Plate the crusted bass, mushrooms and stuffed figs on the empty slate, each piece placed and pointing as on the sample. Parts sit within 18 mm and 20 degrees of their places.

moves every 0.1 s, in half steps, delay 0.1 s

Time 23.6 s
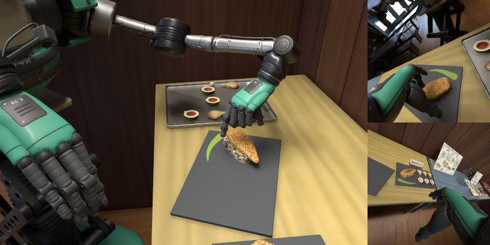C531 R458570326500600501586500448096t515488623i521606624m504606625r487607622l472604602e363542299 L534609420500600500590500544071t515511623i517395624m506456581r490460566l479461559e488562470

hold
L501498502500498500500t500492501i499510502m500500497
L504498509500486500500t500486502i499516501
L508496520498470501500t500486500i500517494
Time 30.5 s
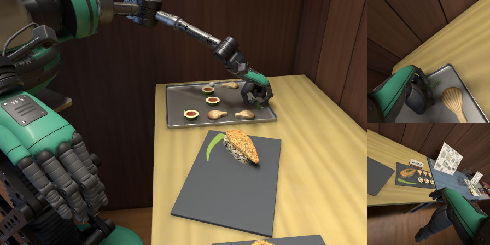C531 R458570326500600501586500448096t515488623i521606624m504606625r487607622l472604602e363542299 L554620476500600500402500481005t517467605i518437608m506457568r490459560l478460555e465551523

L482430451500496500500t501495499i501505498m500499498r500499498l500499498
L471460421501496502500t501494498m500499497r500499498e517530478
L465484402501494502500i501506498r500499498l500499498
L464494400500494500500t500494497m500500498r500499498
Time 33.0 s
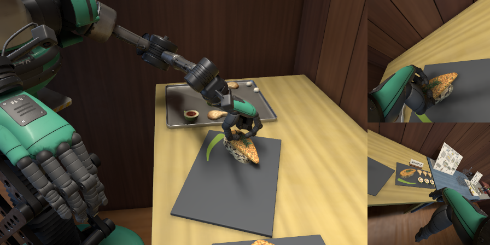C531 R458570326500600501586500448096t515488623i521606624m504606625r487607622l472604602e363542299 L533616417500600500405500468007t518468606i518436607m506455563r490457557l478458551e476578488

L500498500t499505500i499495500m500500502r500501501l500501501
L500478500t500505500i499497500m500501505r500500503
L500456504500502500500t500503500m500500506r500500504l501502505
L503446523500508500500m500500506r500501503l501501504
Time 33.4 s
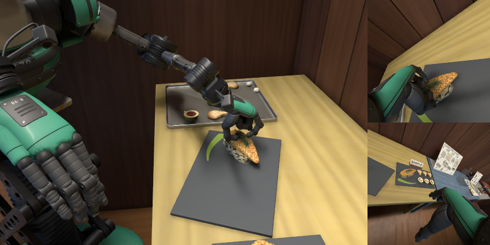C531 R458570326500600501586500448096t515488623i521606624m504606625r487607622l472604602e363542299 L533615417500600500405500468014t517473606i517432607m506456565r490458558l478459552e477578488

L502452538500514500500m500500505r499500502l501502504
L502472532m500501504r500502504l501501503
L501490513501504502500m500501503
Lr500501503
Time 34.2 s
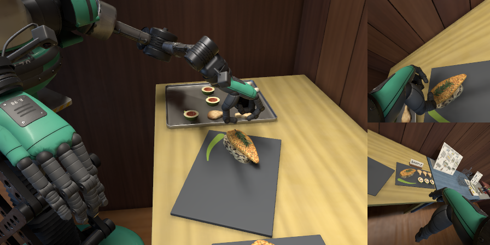C531 R458570326500600501586500448096t515488623i521606624m504606625r487607622l472604602e363542299 L533606422500600500403500475015t517474607i517432607m506457574r490460566l479462559e477574494

L501500502
L501500502
hold
hold
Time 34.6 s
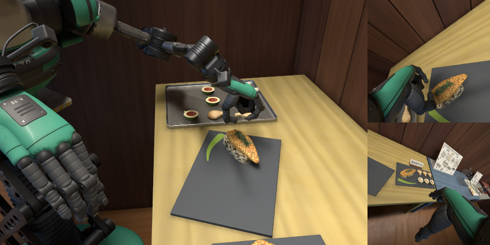C531 R458570326500600501586500448096t515488623i521606624m504606625r487607622l472604602e363542299 L533606423500600500403500474015t517474607i517432607m506457574r490460566l479461560e477573494

Lt500501501i500499502m500500501
Lt500506509i500492511m499499512
Lt500519516i501478517m499485534
Lt499530515i503469513m499463546
Lt500530507i506474504m501443535
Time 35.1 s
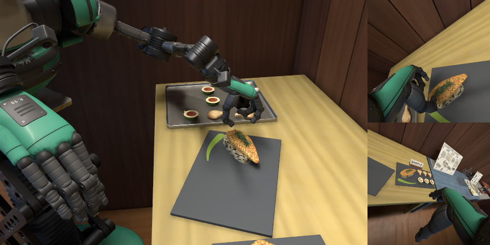C531 R458570326500600501586500448096t515488623i521606624m504606625r487607622l472604602e363542299 L533606423500600500403500474054t517493623i518407626m505442611r490460566l479461560e477573494

Lt498518500i505488499m501453514
Lt498508498i503496499m501473501
hold
hold
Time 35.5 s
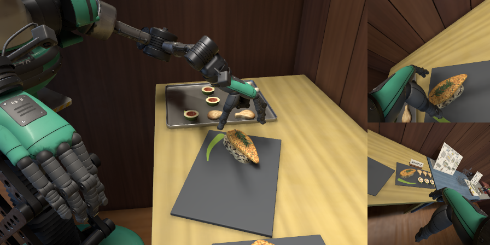C531 R458570326500600501586500448096t515488623i521606624m504606625r487607622l472604602e363542299 L533606423500600500403500474096t515512623i523394624m506395625r490460566l479461560e477573494

L504496516500490500500t500493501i501503501m500503500
L510494535500480500500t500487501i501508501m500509500
L516494556500466500500t500484501i500511501m500512500e499490518
L521496569500456500500t500487500i500512500m500512500e499488518
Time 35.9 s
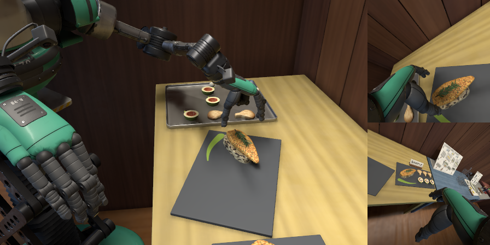C531 R458570326500600501586500448096t515488623i521606624m504606625r487607622l472604602e363542299 L535605429500600500408500462082t515500624i524403626m506402625r490460566l479461560e476573496

L524496576500452500500t500493500i500511500m500512500
L522500577500452500500t500494500i500511500m500512500
L523502579502452499500t500494500i500501500m500501500
L523506579502452499500t500489500i500501500m500501500r500500498l500500498
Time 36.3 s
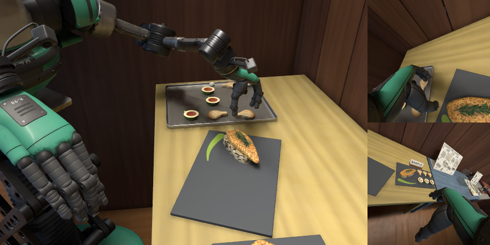C531 R458570326500600501586500448096t515488623i521606624m504606625r487607622l472604602e363542299 L540605445500600499426500433060t515490624i524415626m506415625r490460566l479461560e475571499

L522514577502452499500t500501500r499500500l500501500
L522522575500452500500t500499500i500503500m500504500l501500500
L520526565500458500500t500503500i500501500m500502500r500500501l500500501
L515528552503468501500t500499500
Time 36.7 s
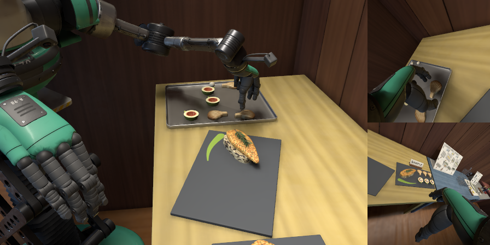C531 R458570326500600501586500448096t515488623i521606624m504606625r487607622l472604602e363542299 L544609460500600499452499412056t515487624i524416626m506416625r490460566l479461559e474572501

L509524529502482499500t500501500i500502500m500501500
L504520509
L500512500500500500500
Lt500501500
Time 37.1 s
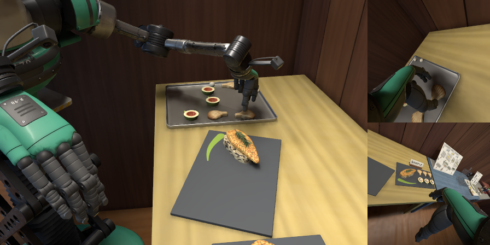C531 R458570326500600501586500448096t515488623i521606624m504606625r487607622l472604602e363542299 L545613464500600500459500409056t515488624i524417626m506417625r490460566l478461560e474573500

hold
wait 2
L499518498
L499538498500502500500e496506501
L500542500
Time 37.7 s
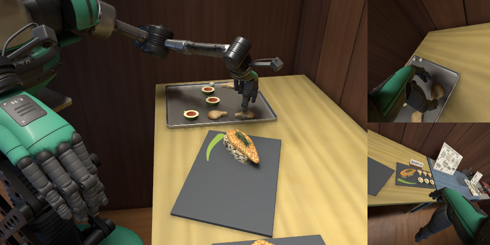C531 R458570326500600501586500448096t515488623i521606624m504606625r487607622l472604602e363542299 L545615464500600500459500409056t515488624i524418626m506417625r490460566l478461560e474573500

L501528502t500497500i500502500m500503500
L500518500t500492500i500508500m500508500
L500510500t500499500i500501500m500502500
L500504500t500494500i500502500m500502500r500500499l501500499
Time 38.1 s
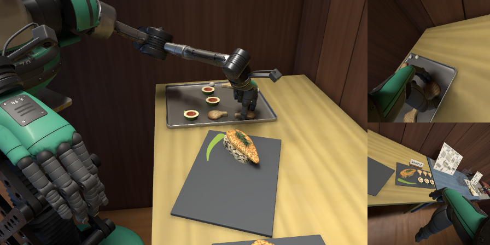C531 R458570326500600501586500448096t515488623i521606624m504606625r487607622l472604602e363542299 L545622464500600500458500409047t515484624i524422626m506422625r490460566l478461560e473575500

Lt500490499i500505499m500504499r500500497l501500497
Lt501488498i500506499m500506499
Lt501490498r500500497l501500497
L498498501t501490499i499505500m500507499r500500497
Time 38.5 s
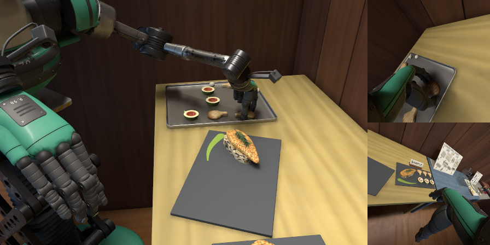C531 R458570326500600501586500448096t515488623i521606624m504606625r487607622l472604602e363542299 L545622464500600500458500409041t515480624i524424625m506423625r490460563l479461557e473575500

L498478501r500500497l501499498
L499450498t500490498i499506499r500500497l500500498
L499422487500502500500t500489498r500500497l500500498
L495412467500506500500e525464492
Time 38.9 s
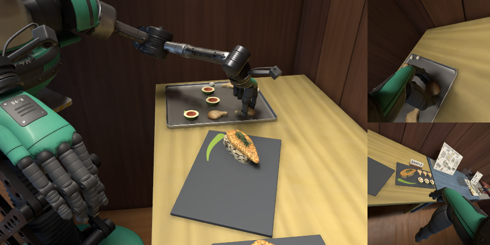C531 R458570326500600501586500448096t515488623i521606624m504606625r487607622l472604602e363542299 L545617464500600500458500409040t515479624i523425625m506424625r490460560l479460554e473574500

L491434435500510500500m500506498r500499498l500499498e537452481
L486466406500512500500e542452464
L484490390500514500500e539466448
L484494386500516500500m500506499r499499499l500499499e535476436
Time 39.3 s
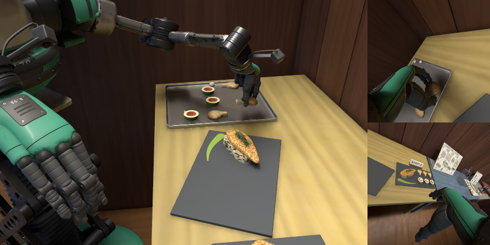C531 R458570326500600500586500448096t515488623i521606624m504606625r487607622l472604602e363542299 L543605451500600500453500412039t515479624i523426625m506425625r490460558l479460552e480566496

L484498386500518500500e530486430
L484498386498518501500e523492424
L482500386498516501500r500498499l500499499e517498418
L482500386500516500500e511500414
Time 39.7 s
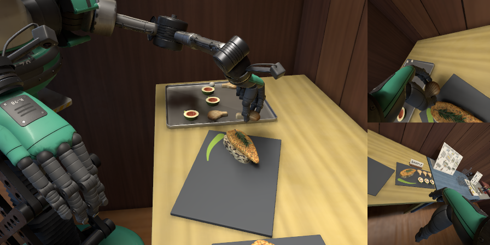C531 R458570326500600500586500448096t515488623i521606624m504606625r487607622l472604602e363542299 L540604425500600500441500419039t515479624i523426625m506425625r490459557l478459551e487562478

L482500386500516500500
L484502386499516498500
L482506386499516498500
L482512386499518498500
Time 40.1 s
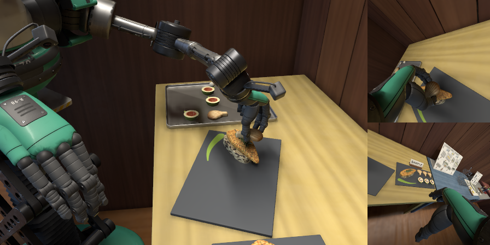C531 R458570326500600500586500448096t515488623i521606624m504606625r487607622l472604602e363542299 L537604404500600500434500425039t515479624i523426625m506425625r490457556l478458550e488562463

L484520390498516501500
L484530396498516501500e475494411
L487534413499512498500e473494422
L490532433499510498500
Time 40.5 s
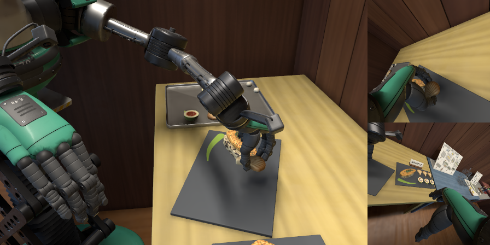C531 R458570326500600500586500448096t515488623i521606624m504606625r487607622l472604602e363542299 L534610379499600500425500434039t515479624i523426625m506425625r490457556l478458550e483561439

L496526463
L499518487
L500512500
hold
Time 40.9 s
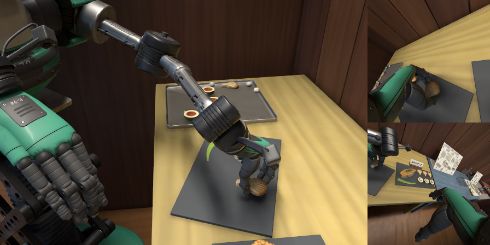C531 R458570326500600501586500448096t515488623i521606624m504606625r487607622l472604602e363542299 L533614372499600501423500437039t515479624i523426625m506425625r490457556l478458550e480561434

hold
hold
L498516501499502498500
L496532501500504500500t500492499i500503500m500505499
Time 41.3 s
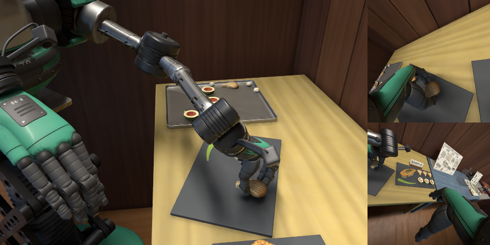C531 R458570326500600501586500448096t515488623i521606624m504606625r487607622l472604602e363542299 L533616372500600500422500437039t515479624i523426625m506425625r490457556l478458550e480562435

L497534503500504500500t500497500i500501500m500502500
L499522503t500501500i500499500m500499500
L500510500t500501500i500499500m500499500
Lt500502500i500498500m500498500
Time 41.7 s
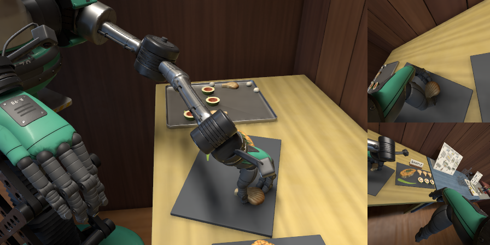C531 R458570326500600501586500448096t515488623i521606624m504606625r487607622l472604602e363542299 L533621372500600500421500438042t515481624i524425625m506424626r490457556l478458550e479564435

Lt500502500i500497500m500498500
Lt500507500i500494500m500494500r500501501l500501501
Lt500508500i500496500m500495500r500501502l501503503
Lt500508500r500502506l500501504
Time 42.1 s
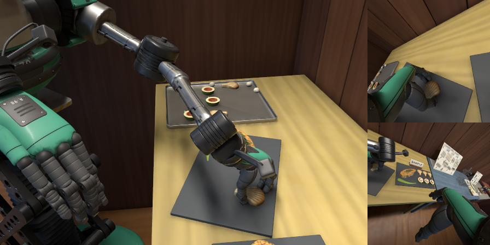C531 R458570326500600501586500448096t515488623i521606624m504606625r487607622l472604602e363542299 L533621372500600500421500438052t515486624i524419625m506419626r490458557l478459552e479565435

L500496500t501505500r500501504l501502504
L501476502t501502500r500503504l501501505
L500452504500502500500t500499500m501500500r500502503
L501430519500506500500t500498500m500501500r500501503l500499503
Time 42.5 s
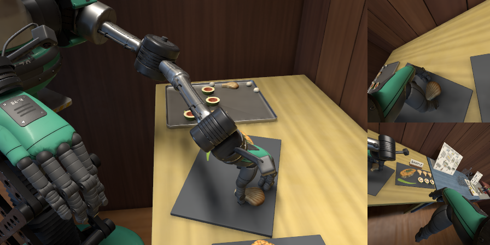C531 R458570326500600501586500448096t515488623i521606624m504606625r487607622l472604602e363542299 L533617372500600500421500439057t515490624i524419625m506417626r490461563l479461558e480563436

L501424540500514500500l500500502e536480563
L506448573501524502500r500499501e540490605
L508478600501532502500r500499501e534500633
L509496613501534502500r500499501
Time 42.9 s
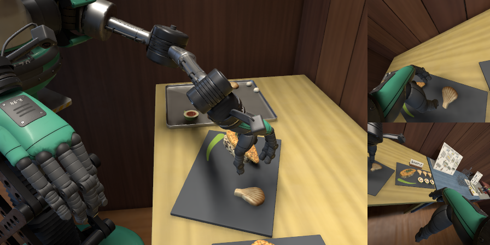C531 R458570326500600501586500449096t515488623i521606624m504606625r487607622l472604602e363542299 L533606385501600500412500452055t515489624i524419625m506418626r490460565l479461559e487561455

L507500614501536502500
L506500612501536502500
L506500612501536502500
L506500612501536502500
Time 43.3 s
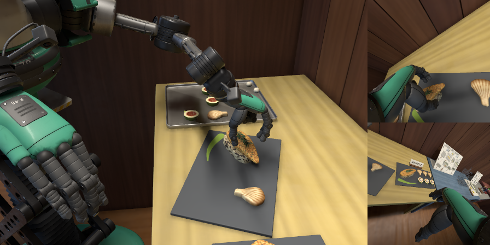C531 R458570326500600501586500448096t515488623i521606624m504606625r487607622l472604602e363542299 L535605406501600500404501472055t515489624i524419625m506418626r490460566l479461560e488561478

L506500612499536503500e462458632
L508500611498536501500
L508500611500536500500
L506500612500536500500
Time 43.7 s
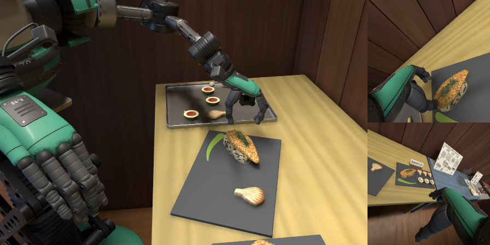C531 R458570326500600501586500448096t515488623i521606624m504606625r487607622l472604602e363542299 L536606431500600500400500502055t515489624i524419625m506418626r490460566l479461560e476551511

L508500611501536502500
L508498611499536503500
L508500611498536501500
L507500614498536501500
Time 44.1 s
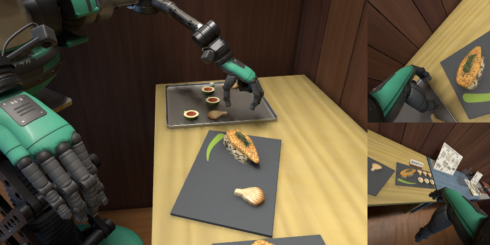C531 R458570326500600501586500448096t515488623i521606624m504606625r487607622l472604602e363542299 L537606454500600500404500528055t515489624i524419625m506418626r490460566l479461560e462538527

L508500611500536500500
L508500611500536500500
L508502611500536500500e460470518
L509502613500534500500e467488515
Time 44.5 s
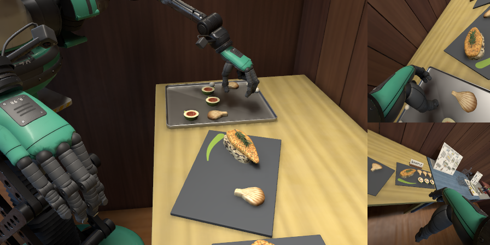C531 R458570326500600501586500448096t515488623i521606624m504606625r487607622l472604602e363542299 L538606474500600501413500549055t515489624i524419625m506418626r490460566l479461560e453530531

L508502611500536500500
L507504609498538501500
L507508609498538501500
L506512607500538500500
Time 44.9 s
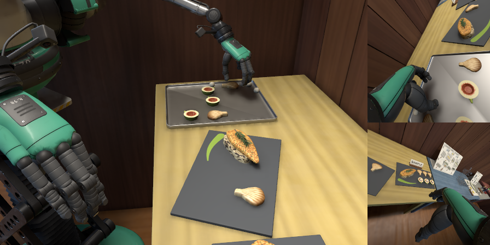C531 R458570326500600501586500448096t515488623i521606624m504606625r487607622l472604602e363542299 L539607498500600500427500569055t515489624i524419625m506418626r490460566l479461560e448529534

L507516603500536500500
L506518586500530500500
L505520565500522500500
L502520536502512499500
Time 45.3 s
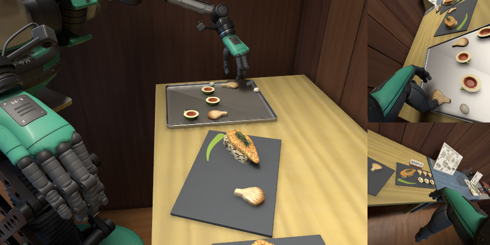C531 R458570326500600501586500448096t515488623i521606624m504606625r487607622l472604602e363542299 L541611519500600499446500584055t515489624i524419625m506418626r490460566l479461560e453535532

L501516513
L500510500
hold
hold
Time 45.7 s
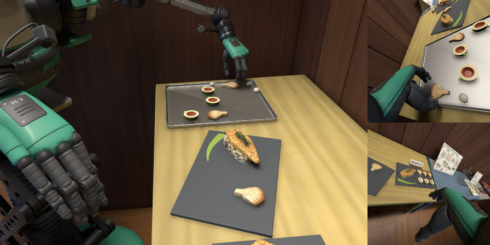C531 R458570326500600501586500448096t515488623i521606624m504606625r487607622l472604602e363542299 L541613520500600500448500585055t515489624i524419625m506418626r490460566l479461560e454536531

L499500498
L498508494
L498516490
L500526494
L501530497
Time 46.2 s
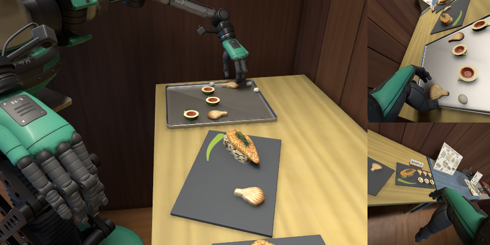C531 R458570326500600501586500448096t515488623i521606624m504606625r487607622l472604602e363542299 L541615519500600500448500585055t515489624i524419625m506418626r490460566l479461560e455536531

L500530500
L500526500t500497500i500503500m500503500
L499518503t500491500i500508500m500509500
L499510503t500489500i500505500m500505500
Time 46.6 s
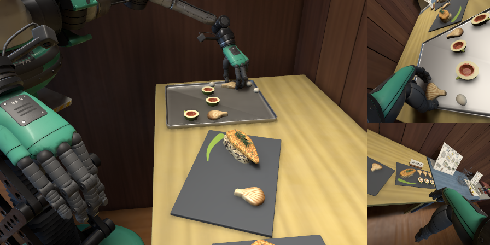C531 R458570326500600501586500448096t515488623i521606624m504606625r487607622l472604602e363542299 L541621519500600500448500585051t515487624i524421625m506420626r490460566l479461560e457538530

L498504501t500496500i500505500m500506500
Lt500499500i500501500m500502500
Lt500495499i500504500m500504499r500500499l500499499
Lt501490498i499505499m500505498r500500497l501500497
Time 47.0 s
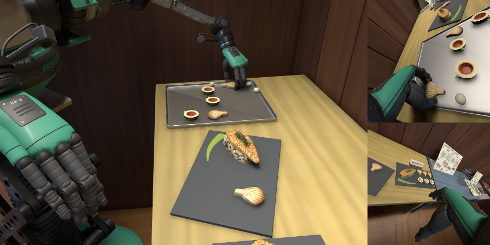C531 R458570326500600501586500448096t515488623i521606624m504606625r487607622l472604602e363542299 L541622519500600500448500585043t515483625i524425625m506425626r490460566l479461560e457538530

L498500501t501489498l501500497
L498480501t501488498i499507499m500506499r500500497l501500497
L499454498r500500497l501500497
L499422487r500500497
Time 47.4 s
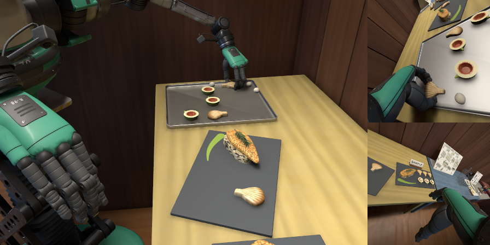C531 R458570326500600501586500448096t515488623i521606624m504606625r487607622l472604602e363542299 L540619519500600500448500585040t516481624i523426625m506426625r490460562l479461556e455537531

L496410469500502500500r500500497l500500498
L494432436500504500500
L492466404500506500500r500499498l500499498
L491490387498506501500
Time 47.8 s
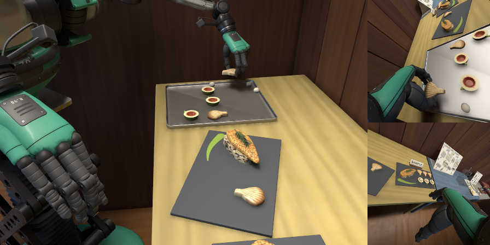C531 R458570326500600501586500448096t515488623i521606624m504606625r487607622l472604602e363542299 L540605510500600500449500586039t516481624i523427625m506427625r491460559l479461553e450533533

L491496385498506501500
L489498386498506501500r499499499l500499499
L489500386500508500500
L489500386500508500500
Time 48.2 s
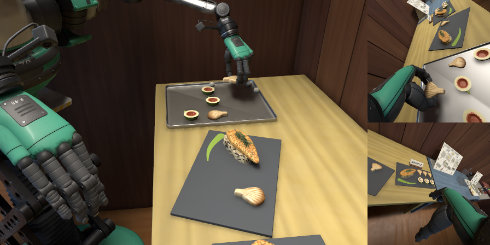C531 R458570326500600501586500448096t515488623i521606624m504606625r487607622l472604602e363542299 L538604486500600500453500588039t516481624i523427625m506427625r490459557l479459552e453533532

L490498383500506500500r500499499l500499499
L491498385498506501500
L491500385498506501500
L489500386500508500500
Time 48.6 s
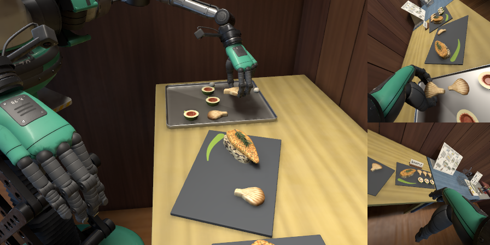C531 R458570326500600501586500448096t515488623i521606624m504606625r487607622l472604602e363542299 L536604465500600500457500590039t516481624i523427625m506427625r490458556l478458551e458536529

L488500384499508498500
L491498385499506498500
L491498385500506500500
L491498385500506500500e551522445
